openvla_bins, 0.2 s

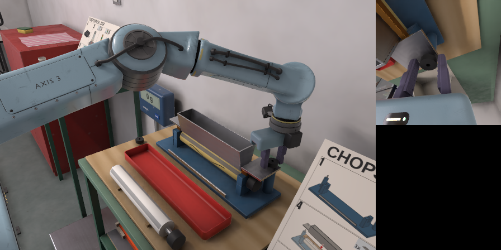R 220 83 703, 0 87 49, 92 -18 34, 35. Base. Camera 533, 1 -87 -49

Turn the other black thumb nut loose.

129 131 123 128 201 169 124 128 128 128
